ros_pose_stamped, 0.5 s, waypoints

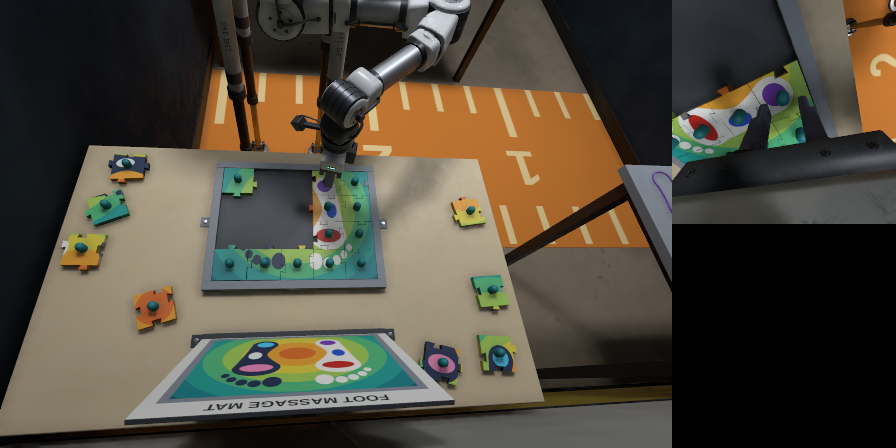R 554 115 50, 0 -1 -100, -98 20 0, 36. Base. Camera 999 30 711, -43 13 -89, 5 99 12
pose: {position: {x: 0.5541, y: 0.1150, z: 0.0500}, orientation: {x: 0.634, y: -0.773, z: 0.004, w: 0.001}}
gripper: {position: 0.0357}
base: {forward: 0.0000, left: 0.0000, turn_left: 0.000}

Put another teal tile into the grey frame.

pose: {position: {x: 0.5788, y: 0.2345, z: 0.0760}, orientation: {x: 0.622, y: -0.783, z: 0.005, w: 0.002}}
